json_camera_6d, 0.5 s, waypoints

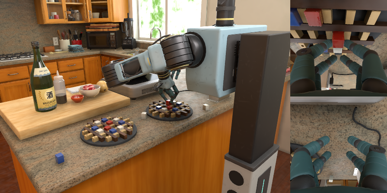R 163 -118 1429, 3 95 32, 74 -23 63, 34, tips 19 -25 131, 19 25 131, -19 25 131, -19 -25 131. L 137 10 1235, 30 81 50, -68 -19 71, 19, tips 18 16 131, 19 -18 131, -19 -11 129, -19 11 129. Base. Camera 469, -2 -95 -32
{"right": {"position": [0.163, -0.118, 1.429], "rotation": [-0.667, -0.219, 0.712, 0.745, -0.229, 0.627], "gripper": 0.034, "thumb": [0.019, -0.025, 0.131], "index": [0.019, 0.025, 0.131], "middle": [-0.019, 0.025, 0.131], "ring": [-0.019, -0.025, 0.131]}, "left": {"position": [0.137, 0.010, 1.235], "rotation": [-0.670, 0.554, -0.494, -0.680, -0.191, 0.708], "gripper": 0.019, "thumb": [0.018, 0.016, 0.131], "index": [0.019, -0.018, 0.131], "middle": [-0.019, -0.011, 0.129], "ring": [-0.019, 0.011, 0.129]}, "base": [0.000, 0.000, 0.000]}

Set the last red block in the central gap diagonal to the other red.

{"right": {"position": [0.162, -0.118, 1.429], "rotation": [-0.667, -0.219, 0.712, 0.745, -0.230, 0.627], "gripper": 0.034, "thumb": [0.019, -0.025, 0.131], "index": [0.019, 0.025, 0.131], "middle": [-0.019, 0.024, 0.130], "ring": [-0.019, -0.025, 0.131]}, "left": {"position": [0.138, 0.020, 1.238], "rotation": [-0.670, 0.554, -0.495, -0.680, -0.191, 0.708], "gripper": 0.004, "thumb": [0.018, 0.013, 0.130], "index": [0.019, -0.012, 0.129], "middle": [-0.019, -0.011, 0.129], "ring": [-0.019, 0.012, 0.129]}, "base": [0.000, 0.000, 0.000]}
